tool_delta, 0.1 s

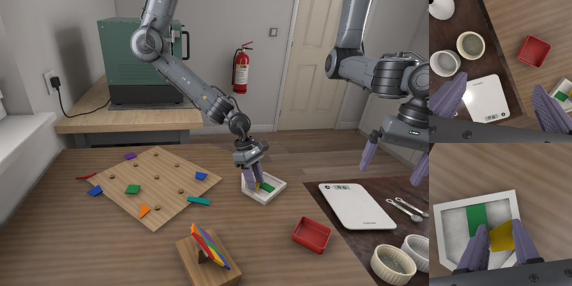R 158 515 668, 32 90 -31, -70 0 -72, 35. L 409 315 463, -7 100 -3, -92 -5 40, 94. Base. Camera 555, 2 48 88, 100 -4 0

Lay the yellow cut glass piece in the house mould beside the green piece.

R498500504500500500495 B500500500
